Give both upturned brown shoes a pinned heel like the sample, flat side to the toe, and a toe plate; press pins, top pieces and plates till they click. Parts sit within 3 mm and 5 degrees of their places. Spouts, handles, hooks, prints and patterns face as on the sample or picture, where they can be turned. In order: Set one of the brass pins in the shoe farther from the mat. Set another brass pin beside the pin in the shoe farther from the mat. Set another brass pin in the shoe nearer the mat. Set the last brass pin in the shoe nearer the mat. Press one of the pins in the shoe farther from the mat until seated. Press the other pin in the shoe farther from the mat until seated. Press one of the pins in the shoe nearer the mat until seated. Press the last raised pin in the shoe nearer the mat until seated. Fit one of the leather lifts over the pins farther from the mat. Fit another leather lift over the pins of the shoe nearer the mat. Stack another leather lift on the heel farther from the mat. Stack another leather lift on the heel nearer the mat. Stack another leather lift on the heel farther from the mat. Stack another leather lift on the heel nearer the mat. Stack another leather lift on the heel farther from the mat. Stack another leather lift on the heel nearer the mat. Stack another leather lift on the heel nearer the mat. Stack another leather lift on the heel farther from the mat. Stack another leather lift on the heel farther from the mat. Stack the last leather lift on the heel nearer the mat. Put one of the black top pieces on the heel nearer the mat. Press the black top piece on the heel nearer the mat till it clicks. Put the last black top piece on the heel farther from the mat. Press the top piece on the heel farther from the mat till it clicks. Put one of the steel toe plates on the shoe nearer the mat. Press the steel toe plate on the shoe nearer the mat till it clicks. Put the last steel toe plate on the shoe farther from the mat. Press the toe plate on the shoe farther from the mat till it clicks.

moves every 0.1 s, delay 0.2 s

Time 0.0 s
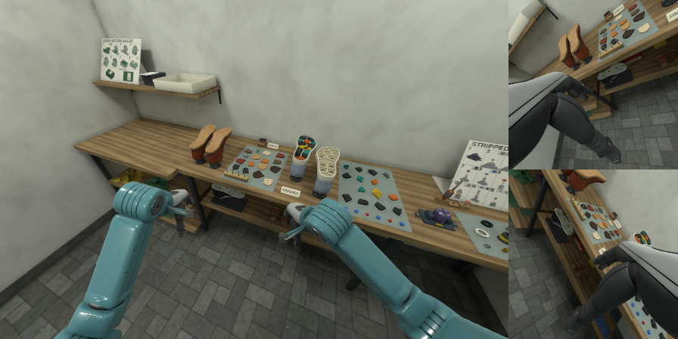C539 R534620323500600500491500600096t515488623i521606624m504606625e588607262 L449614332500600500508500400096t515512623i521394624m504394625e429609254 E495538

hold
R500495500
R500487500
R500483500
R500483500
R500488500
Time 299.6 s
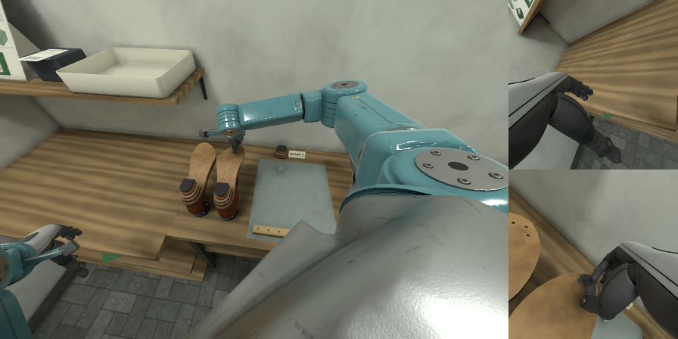C549 R487613374501600500513500599001t518534606i518557608m506544574e556551343 L397610278500600500567500426096t515512623i521394624m504394625e430606205 E458549

R500514499499499500500t501503498i501496498m500500499
R500518499t502507496i502491496m500500497
R500520499t502511495i502488495
R500522499m500500497
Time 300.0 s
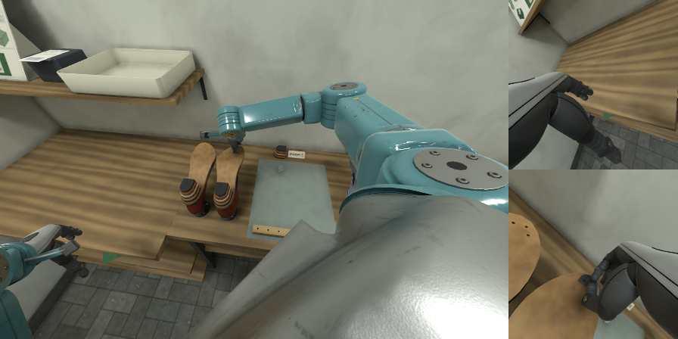C549 R487614375499600501512499599000t517537603i520554605m506544573e556552344 L397610278500600500567500426096t515512623i521394624m504394625e430606206 E458549

Rt501507499i500495500m500500497
Rt501505500i499497501m500500497
Rm500500497
R502520498498500498500t501504501i499498502m500500497
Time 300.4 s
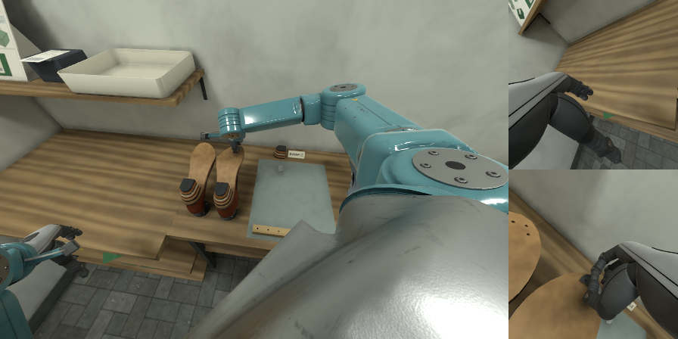C549 R487615375498600502512499599000t517539601i521550602m506544570e556552344 L397610278500600500567500426096t515512623i521394624m504394625e430606206 E458549

R502520498t501503501m500500497
Ri500499502m500500497
R503519499t501503502
R503515499t501498504i499504504m500500501
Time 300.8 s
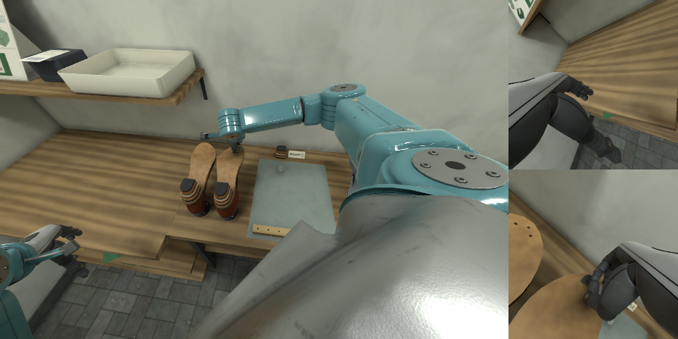C549 R486615375498600502512498599000t517539601i520551602m507544565e556552344 L397610278500600500567500426096t515512623i521394624m504394625e430606206 E458549

R502510499t500492505i498513505m500500506
R502502499t499484505i497519505m500499508
R503494499t499483505i496521506m500500506
R506484501499501499500t499485503i496518504m500500504e504489501
R509475502500503500500t500494501
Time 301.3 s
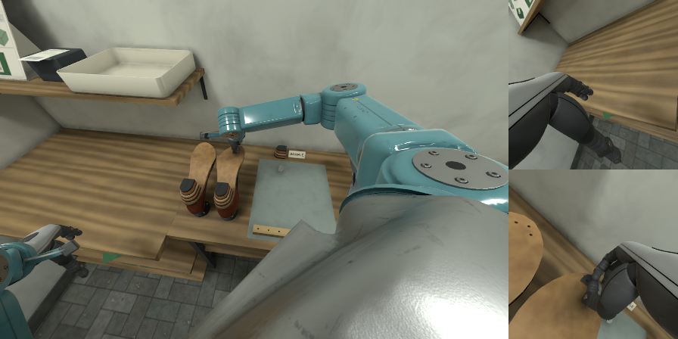C549 R487614374499600500512500599007t517530605i519562605m507543571e557552343 L397610278500600500567500426096t515512623i521394624m504394625e430606205 E458549

R514471502500509500500t500499500i500501500
R520473504500516499500t500502500i500497500
R530484506500524499500
R538498508500531500500i500498500
